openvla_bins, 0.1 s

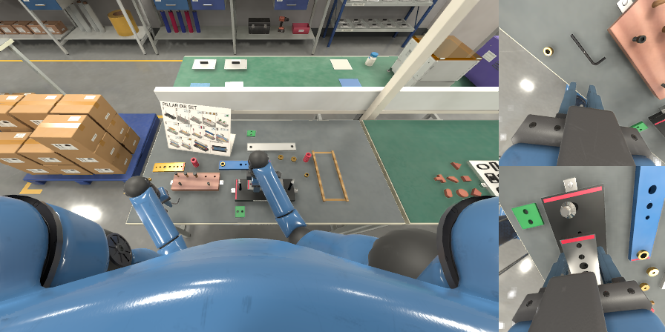R 34 89 818, 0 50 87, 0 -87 50, 56. L -381 183 760, 0 50 86, 82 -49 28, 23. Base. Head 0 60. Camera 848, 0 -50 -87

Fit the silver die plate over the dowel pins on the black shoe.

128 129 130 128 130 127 124 128 128 128 128 128 128 63 128 128 128 128 128
